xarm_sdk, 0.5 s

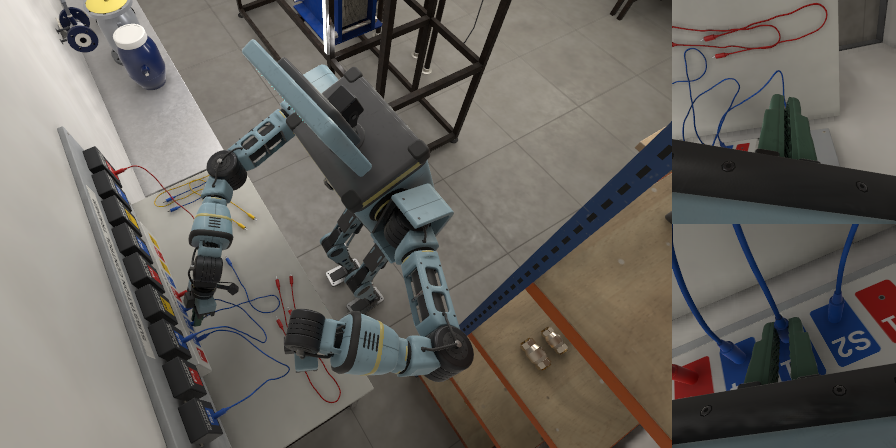R 654 93 939, 51 20 -83, 0 97 24, 11. L 427 382 1140, 7 -4 -100, 43 91 0, 3. Base. Camera 452 580 2128, -24 -41 -88, -86 51 -1
right.set_servo_cartesian([653.7, 93.2, 939.1, 164.2, 30.0, 172.1])
right.set_gripper_position(86)
left.set_servo_cartesian([427.2, 381.8, 1140.0, -179.7, 4.3, 154.9])
left.set_gripper_position(21)
base.move(0.0, 0.0, 0.0)

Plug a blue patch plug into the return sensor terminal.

right.set_servo_cartesian([666.3, 92.9, 939.7, 163.9, 30.6, 171.9])
right.set_gripper_position(1)
left.set_servo_cartesian([428.2, 382.2, 1139.8, -179.7, 4.3, 154.9])
left.set_gripper_position(49)
base.move(-0.2, -0.1, 0.0)
